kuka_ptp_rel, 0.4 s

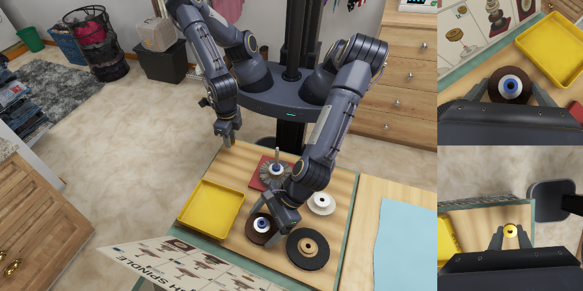R joints -1 40 27 99 -41 61 -41, 458 -81 70, 0 0 -100, -100 0 0, 29. L joints -3 57 -7 65 20 35 116, 700 123 30, 40 -41 -82, -71 -70 0, 95. Torso joints 510. Base. Camera 1016 240 752, -56 -38 -74, -44 89 -12

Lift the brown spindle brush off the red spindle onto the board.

R: GRIP(0.9)
L: PTP_REL {A1 0.08, A2 -0.02, A3 0.05, A4 0.11, A5 0.01, A6 -0.08, A7 -0.10}
L: GRIP(109.8)
